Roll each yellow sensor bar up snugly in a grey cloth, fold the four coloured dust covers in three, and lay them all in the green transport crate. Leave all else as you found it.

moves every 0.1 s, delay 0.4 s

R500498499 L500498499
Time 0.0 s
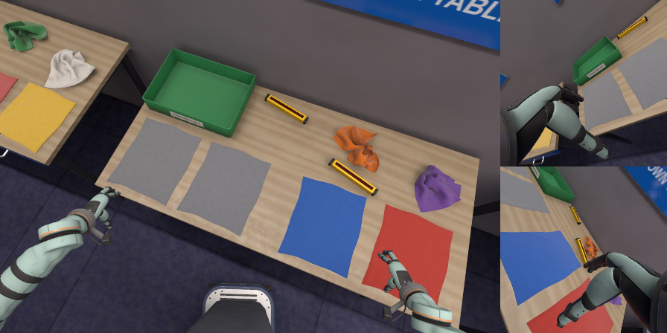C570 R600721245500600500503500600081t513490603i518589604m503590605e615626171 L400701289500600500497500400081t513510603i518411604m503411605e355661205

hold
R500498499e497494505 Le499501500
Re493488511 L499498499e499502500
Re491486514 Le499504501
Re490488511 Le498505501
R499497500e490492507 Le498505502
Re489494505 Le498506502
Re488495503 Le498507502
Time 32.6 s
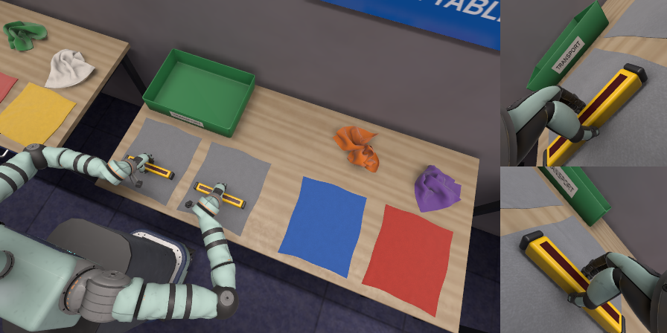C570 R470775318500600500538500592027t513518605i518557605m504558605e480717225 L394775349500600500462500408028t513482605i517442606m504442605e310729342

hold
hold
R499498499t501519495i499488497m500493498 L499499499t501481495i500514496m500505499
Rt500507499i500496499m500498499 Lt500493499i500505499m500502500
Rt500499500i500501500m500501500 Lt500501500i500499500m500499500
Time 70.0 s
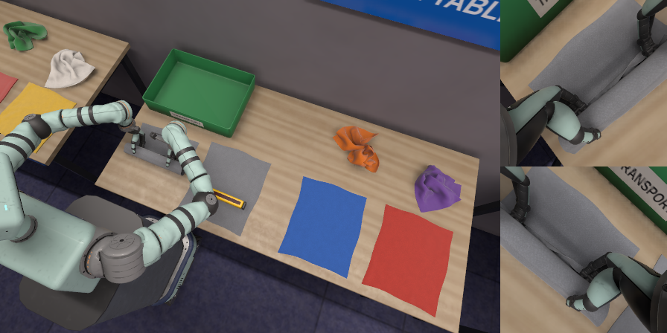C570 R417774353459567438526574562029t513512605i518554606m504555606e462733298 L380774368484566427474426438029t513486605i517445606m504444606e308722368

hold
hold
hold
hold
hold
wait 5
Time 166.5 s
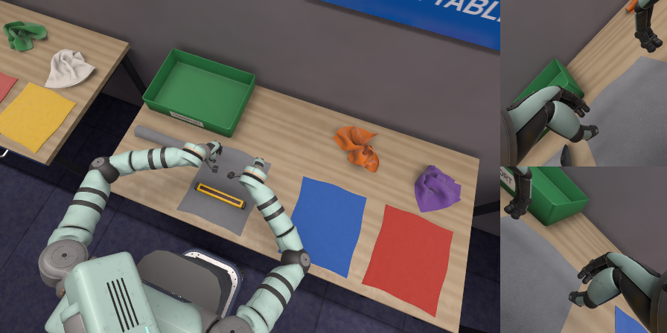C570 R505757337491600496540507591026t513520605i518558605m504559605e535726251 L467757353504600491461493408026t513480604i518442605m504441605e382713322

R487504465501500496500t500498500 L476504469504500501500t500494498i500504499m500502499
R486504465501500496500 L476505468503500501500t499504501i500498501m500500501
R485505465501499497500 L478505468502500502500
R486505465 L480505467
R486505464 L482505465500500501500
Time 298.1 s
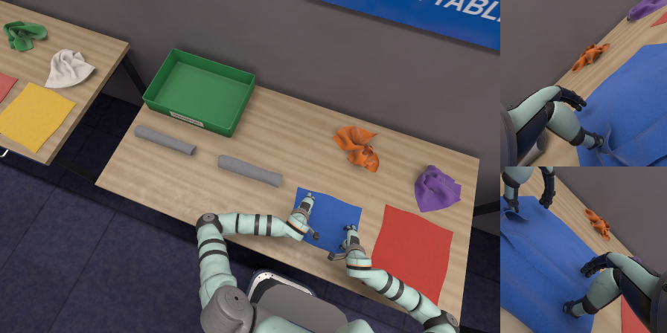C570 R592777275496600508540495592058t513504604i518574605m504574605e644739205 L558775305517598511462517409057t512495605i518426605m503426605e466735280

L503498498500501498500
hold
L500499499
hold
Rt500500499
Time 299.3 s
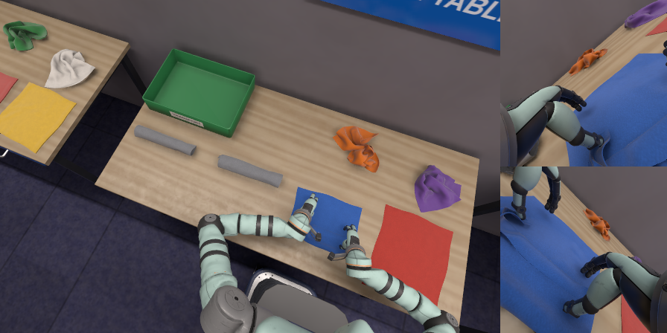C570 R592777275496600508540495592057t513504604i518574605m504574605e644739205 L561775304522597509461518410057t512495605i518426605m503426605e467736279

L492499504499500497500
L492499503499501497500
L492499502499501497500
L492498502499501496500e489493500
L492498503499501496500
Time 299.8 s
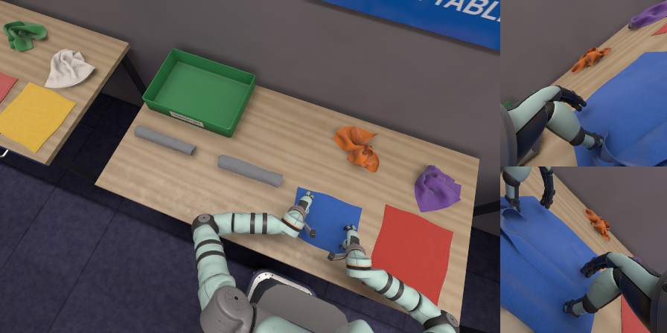C570 R591777275496600508540495592057t513505605i518574605m504574605e644739205 L557775307526596507462517409057t512495605i518426605m503426605e461734279

L492499502498501497500
L491499502498500496500
L491499501498500496500
L493499501499501497500
L495499501499501498500
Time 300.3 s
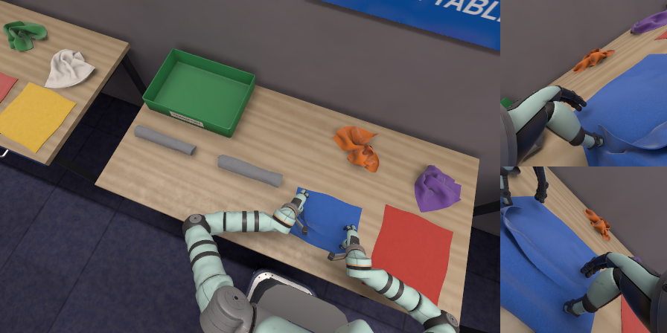C570 R591777275496600507540495592057t512505605i518574605m504574605e644739205 L553775308533594504461517409057t512495605i518426605m503426605e455730278

Rt500499500
L499499499
hold
hold
R499497499503499500500 L500500499
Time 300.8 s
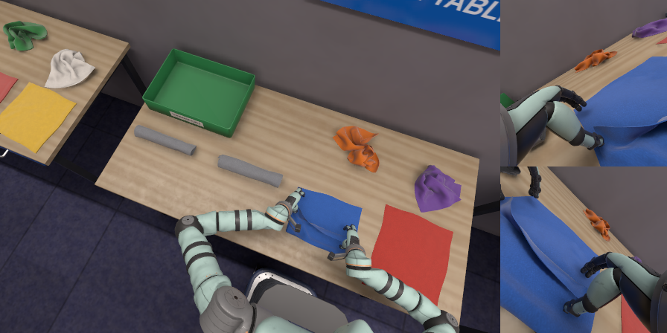C570 R591777275496600507540495592057t512505605i518574605m504574605e644739205 L550775309538593501461517409057t512495605i518426605m503426605e451729277

R499494499505499500500t501500499 L500502499501500499500
R497493499505500500500 L501501499
R495493500505500500500 L501500499
R492495502505499500500t500500501
R489496503504499501500t499500501e495501506 Lt500500499
R487497505503500501500e493502508
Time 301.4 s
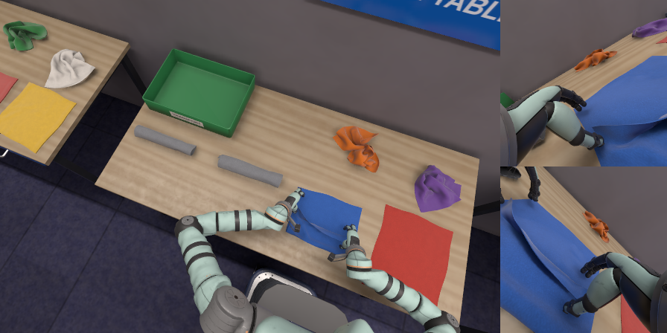C570 R591776275496599511539492592057t512504605i518574605m504574605e645739204 L549776309538593502461517409057t513495605i518426605m503426605e450729276

R486498506503500501500
R487499505502500502500
R487498504502499502500 L500499499
R488499504502499502500
R488500504502500502500
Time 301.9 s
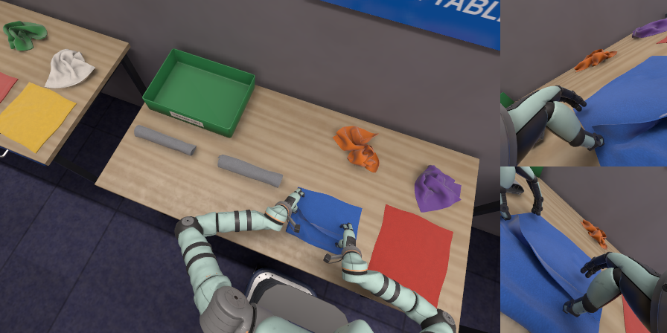C570 R586774277495598519539485591057t513504605i518574605m504574605e641741207 L550776309538592502461518409058t513496604i518426605m503426605e450729276

R488499504502500502500 Lt499500501
R489499505502499502500
R491500507502499502500e495498508 Lt499499501
R492500507501500502500e495497508
R494501506
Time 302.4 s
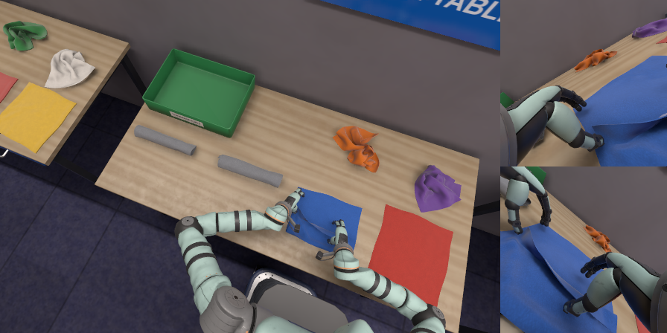C570 R578774280491597522539483591057t512505605i518574605m504574605e636743210 L550776309538592502461518409058t513496604i518426605m503426605e450729276

R497500505501500501500
R499499503
hold
hold
Lt499500499
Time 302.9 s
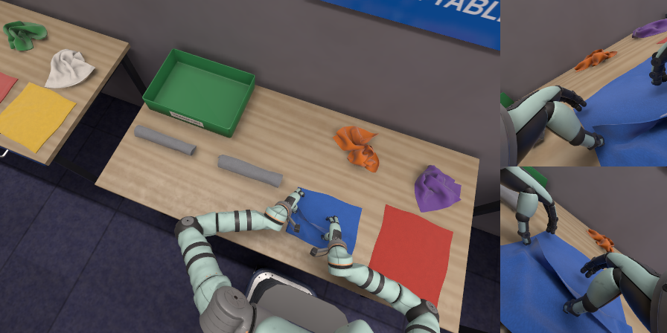C570 R574775285488596524539482590057t512505605i518574605m504574605e633743213 L550776309538592502461518409058t513496605i518426605m503426605e450729276

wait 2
R500498500
R501498502
R501498505499500500500
R502498506
R503498506
R503498506
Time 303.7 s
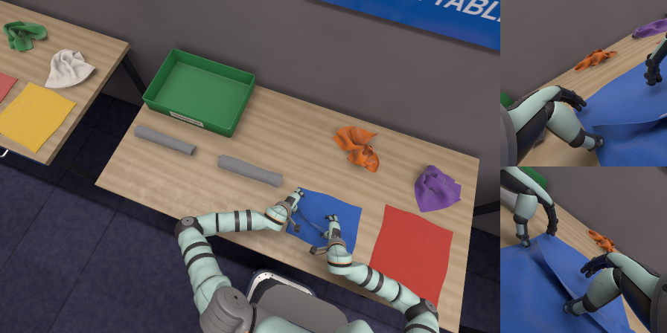C570 R574775286488596525539482590057t512505605i518574605m504574605e633742213 L550776309538592502462518409058t513496604i518426605m503426605e450729276

R503498506 Lt499499501
R503497506
R504498506
R504498506
R505498506
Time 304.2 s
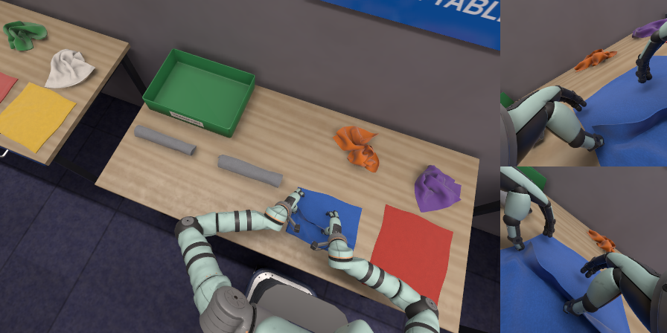C570 R575775290488596524539483591057t512505605i518574605m504574605e633741215 L550776309538592502462518409058t513496604i518426605m503426605e450729276

R505499505
R505499504e505494504
R506499504
R505499503
R504499502 Lt499500499
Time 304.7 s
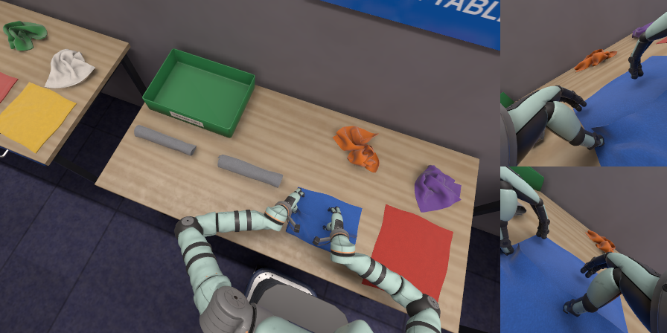C570 R577775293488596524539483591057t512505605i518574605m504574605e634739217 L550776309538592502461517409057t513495605i518426605m503426605e450729276

hold
hold
R500498499
hold
R500498499t500501500i500497500m500497500 L500498499t499495500i500503500m500503500
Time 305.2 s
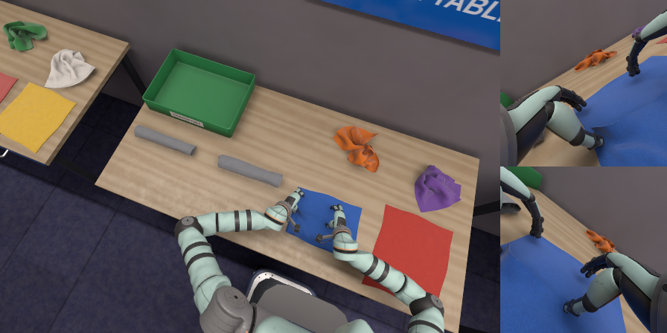C570 R580775295488596524539483591057t512505605i518574605m504574605e635737217 L550776309538592502461518409058t513496604i518426605m503426605e450729276

R500494499t500506500i500491500m500492500 L500493499501500501500t500490500i500508500m500508500
R501489499t500510500i500488500m500488500 L501488499501500503500t500486500i500512500m500512500
R503488497t500510500i500488500m500488500 L501486498501499504500t500488500i500512500m500512500
R504489494499500500500t500509500i500495500m500495500 L500487496501499505500t500498500i500501500m500501500
R506491488498500499500t500505500i500496500m500495500 L500489491500499506500t501494499i500504499m500501499
R508493483496500498500t500504500 L499491485499499507500t500499500i500503500m500503500
R509494479495500498500t500501499i500499500m500499500 L498492481499500507500t500497500e506497505
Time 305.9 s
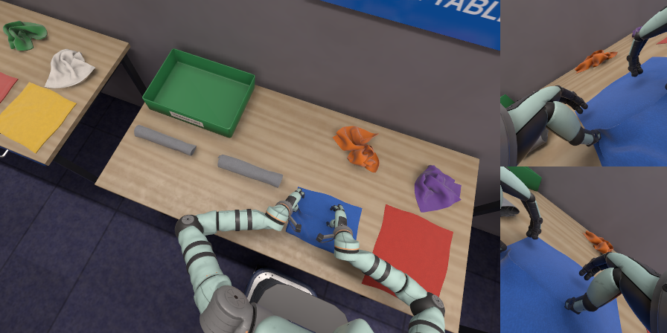C570 R580772295488596524539483591038t512512605i518563605m504564605e636737217 L550772309535594503461517409035t513484604i518437605m503436605e451728278

R509495475494501497500t501506498i500495499m500498499 L498494479499500507500t500499501e506499504
R510496474494501497500t500502500i500499500m500499500 L498496477499499507500t500497500i500503500m500501500e507502502
R509497474494501497500t500504500i500498500 L498496477499499507500t501490498i500507498m500502499
R508498475494500497500t500507499i500496499m500498500e508499492 L497497479499499507500t500500501i501500500m500501500
R507498477495500497500t500499500i500501500m500500501e507499493 L497498481499500506500t500502500i500498500
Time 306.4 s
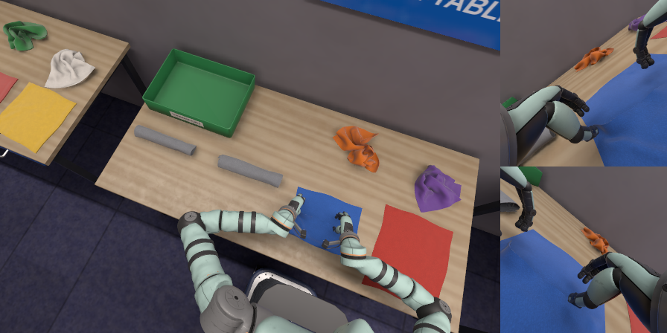C570 R585768285491598516539488591028t513519604i518558605m504559605e640737213 L548769301523597502461511409027t513480604i518441605m503440605e454727280

R507499478495501497500m500501500e505501492 L497499482499500506500t499505501
R505500478495501498500m500501500 L497500483499500507500
R505501478496500498500 L497500482500500507500t500501500
R505501478496500498500 L497500483500500507500
R504501482496500498500 L497501486500500505500
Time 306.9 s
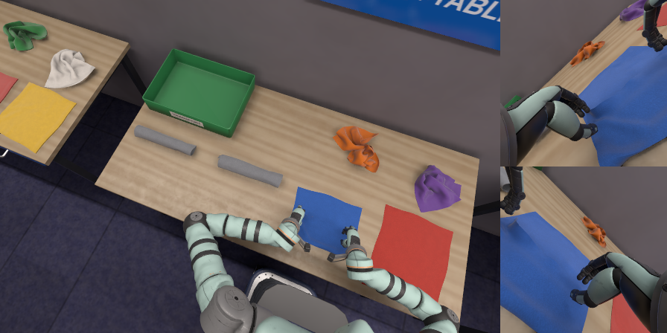C570 R589768272496600507539495592023t513522604i518557605m504558606e644737207 L546768290511599501461505408025t513479604i518442605m503441605e458729280

R503501487497500498500 L498501490500499504500
R501500493
L499499498
hold
hold
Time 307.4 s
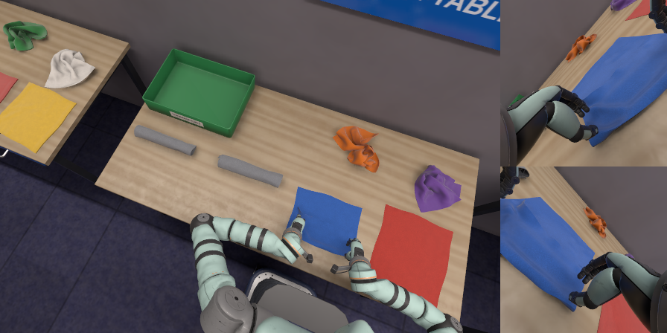C570 R591769262499600501539500592026t513520604i518558605m504559605e646738203 L544769283501600501460501408026t513480604i518441605m503442605e462733279

R499501499501500500500 L499501499
R499503498502500499500 L499503498501501499500
R499506497503500499500 L499506497502501499500
R498508497503500499500 L499508496503500499500
R499508498502500499500 L499508497
R499508498502500499500 L499508498501500499500
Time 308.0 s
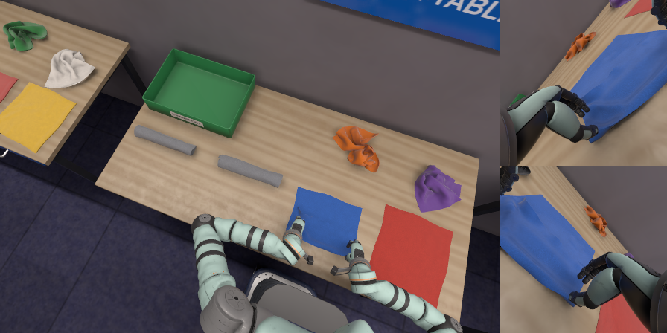C570 R591769261500600500539500592026t513520604i518558605m504559605e646739202 L544769282500600501461501408026t513480604i518441605m503442605e463734279

R500508499 L499509499
R500508499e501499501 L499509499
R499507499e501498501 L500507499e500499501
R499504499 L500504499
hold
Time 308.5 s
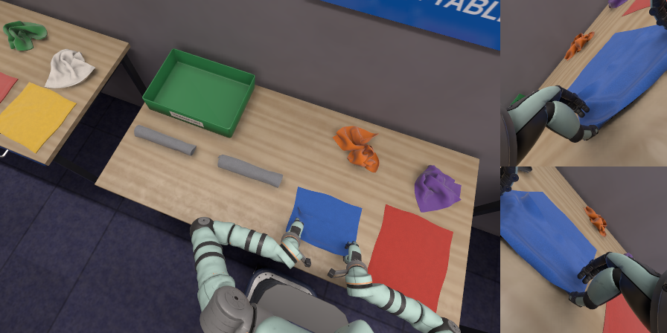C570 R591775261502600505539495592026t513520604i518558605m504559605e646740199 L544775281502600504460505408026t513480604i518441605m503442605e461736276

R500500499
hold
hold
R500499500t500504500i500496500m500495500 L500500500t500497500i500504500m500504500
R501499501 L501501501
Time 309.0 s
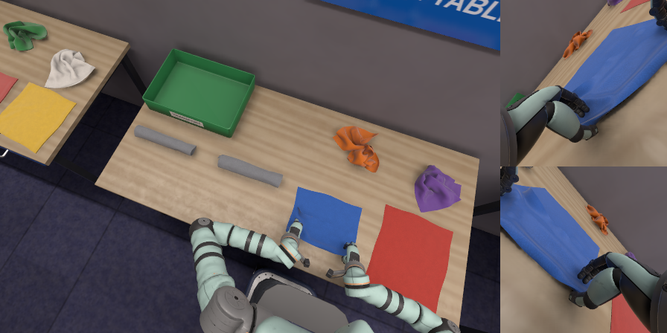C570 R591777260502600505539495592026t513520604i518558605m504559605e646740199 L544778281502600504460505408025t513479604i518441605m503442605e460736276

R501500503i500496500 L501501502i500504500m500504500
R501500503t500504500i500495500m500495500 L501501503t500495500i500504500m500505500
R501500503m500495500 L501500504i500504500
R502501503t500504500i500495500 L501501504t500495500i500504500m500505500
R502501503t500504500i500495500m500495500 L501501504t500495500i500505500m500505500
R502501503t500505500i500495500m500495500 L501501503t500494500i500505500m500505500
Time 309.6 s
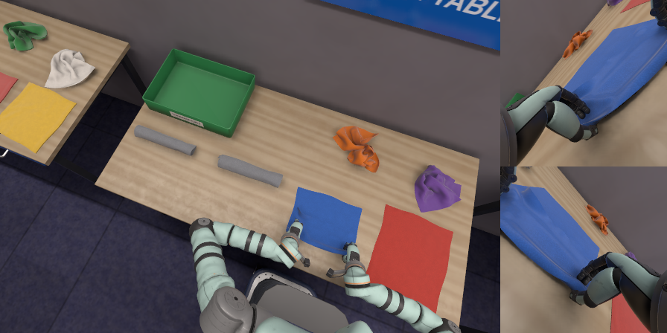C570 R591778261502600505539495592019t513523604i518554605m504554605e646740200 L544778282502600504460504408021t512479604i518445605m503445605e461736277

R501501503t500506500i500495500 L501501503t500493499i500505500m500505500
Rt500507500i500495500m500495500 Lt501492499i500505500m500505500
Rt500508499i500495499m500495500 Lt501491499i500505500m500505500
Rt500509499i500494499m500495500 Li500506500m500505500
Rt500510499i500495499m500494500 Lt500493500i500506499m500505500
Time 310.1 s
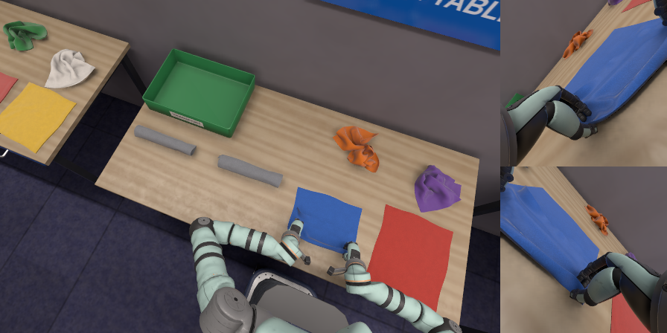C570 R592777263502600505539495592010t513525605i518547605m504547605e646739200 L545778283502600504460504408013t512477605i518452605m503452605e461735277

Rm500495500 Lt500492499i500506498m500501500
Rt500509498i499497499m500498499 Lt501492498m500502499
Rt501516495i498492497m500495498 Lt501485495i499508497m500505498
Rt502523492i498488495m500493497 Lt502480492i498511495m501508496
Rt502523491i498487494m501492496 L500501500t502479493i498512495
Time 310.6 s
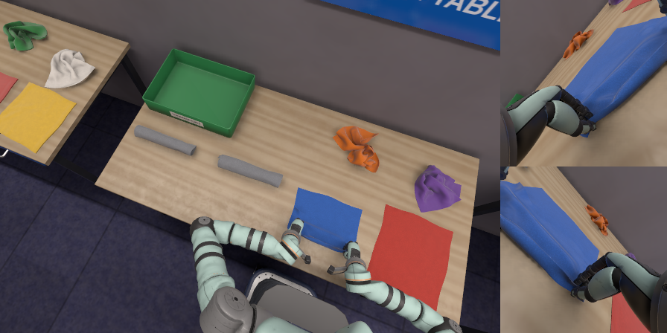C570 R592777263502600505539495592000t513529606i518542605m504541606e646739201 L545777284502600504460505408002t512473606i518458605m503458606e461735277

Lt502479492
R501501499499500500500
R501500500498500501500 L500499501499500501500
R501498501497501501500 L501496502498499501500
R502495501497501501500 L501493503498499501500
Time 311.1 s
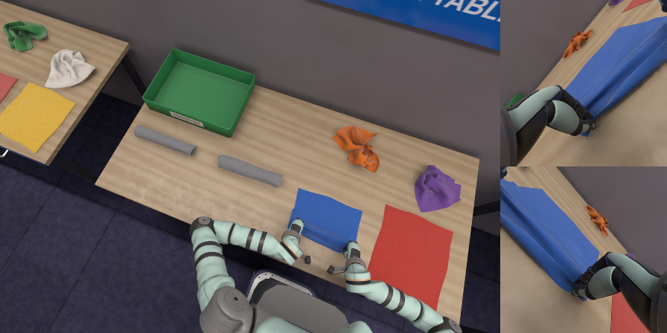C570 R592777263502600505539494592000t512530606i518541605m504540606e646739201 L545778284502600504460505408000t512471605i517460605m504459605e461735277

R502493502496500502500 L501491503497500501500
R502491502496500502500 L501491503497500502500
R502491503497500501500 L501491504497500502500
R502491504498500501500 L502491504
R501491504498500501500 L501492504498500501500
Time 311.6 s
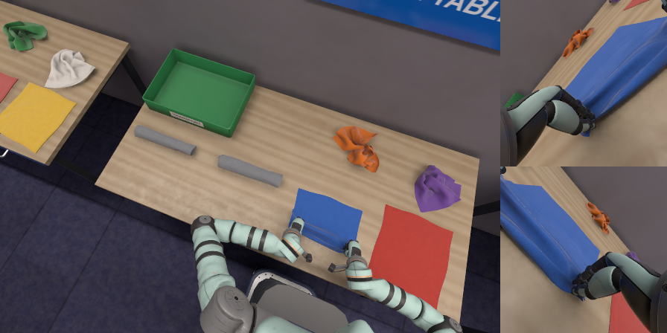C570 R593776264500600500540500592000t513530606i520540605m506540606e647738202 L545776285500600501461501408000t513470605i520461604m505459605e462734279

R501493503 L501493504
R501495502 L501495503
L500497501
L499498499
hold
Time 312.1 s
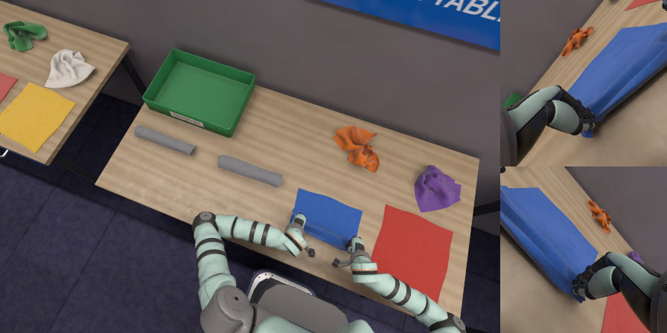C570 R594772266498600495540505592000t513530606i520540605m506540606e647736205 L546772287498600496461495408000t513470605i520461604m505459605e464731281

hold
hold
hold
hold
hold
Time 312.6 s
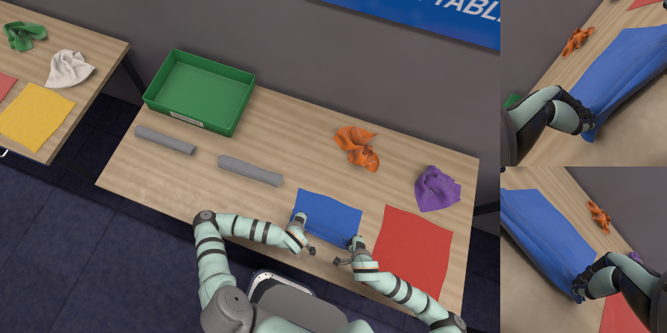C570 R594772267498600495540505592000t513530606i520540605m506540606e647735205 L546771288498600496461495408000t513470605i520461604m505459605e464731281

hold
hold
R500498500
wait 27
R500496500499500500500 L500496501499500500500
R501493502498500501500 L501493502498500500500
R501491504497500501500 L502491504497500501500
R502489505497500501500 L502489505496500502500
R503488506497500501500 L502488506496500502500
R503487507497499501500 L502488506497500501500
